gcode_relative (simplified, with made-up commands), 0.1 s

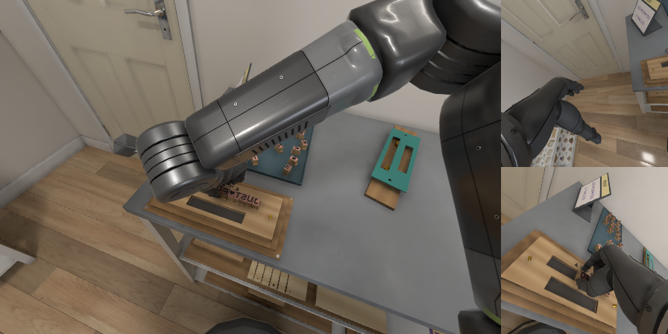R 454 -16 45, 0 0 -100, 86 -51 0, 6, tips 15 32 124, 15 62 125, 7 45 62, -10 42 56, -22 42 51. L 385 334 276, 0 0 -100, -100 0 0, 96, tips 15 12 123, 21 -106 124, 4 -106 125, -13 -107 122, -28 -104 102. Base. Head -12 35. Camera 199 -16 403, 64 -17 -75, -20 -98 5

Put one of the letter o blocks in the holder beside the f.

T1 G91 G1 X0.0 Y0.1 Z-0.5 A0.0 B0.0 C0.0 S0.0
